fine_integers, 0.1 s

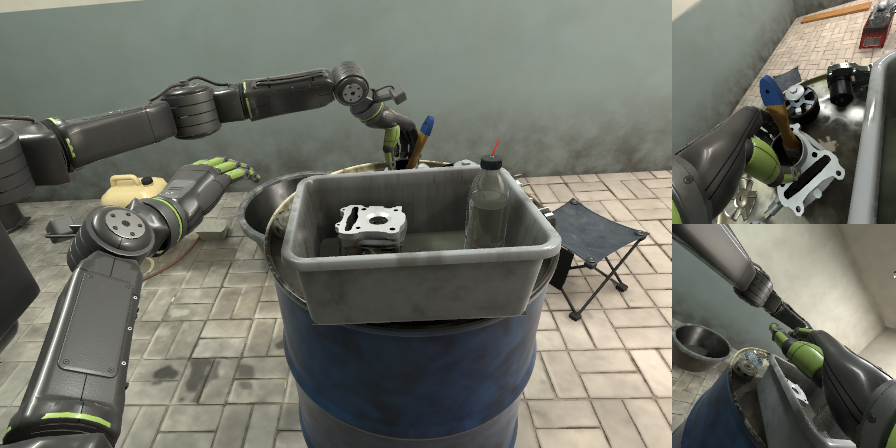R 345 233 210, 17 60 -79, 17 77 62, 14, tips 68 87 86, 29 112 119, 6 120 126, -19 113 120, -42 96 104. L 640 571 99, 11 -16 -98, -69 -72 4, 54, tips 15 -11 125, 21 -80 126, 4 -80 126, -12 -73 122, -28 -75 109. Camera 571 -315 549, -8 83 -56, 100 5 -8
34526,23309,20959,3271,28568,9835,1366,6826,8741,8648,2945,11226,11880,572,11988,12597,-1863,11297,12044,-4208,9562,10360,63976,57112,9920,28040,-11192,2506,5357,1548,-1138,12471,2091,-8022,12570,357,-7968,12560,-1211,-7318,12183,-2775,-7542,10929

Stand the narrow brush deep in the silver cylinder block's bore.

34498,23291,20979,3266,28563,9835,1369,6886,8759,8721,2932,11134,11883,572,11995,12595,-1861,11294,12047,-4206,9617,10377,63977,57129,10243,28012,-11191,2480,3863,1717,-4210,11837,2020,-6152,12266,470,-6795,12306,-1214,-7310,12185,-2767,-7527,10928
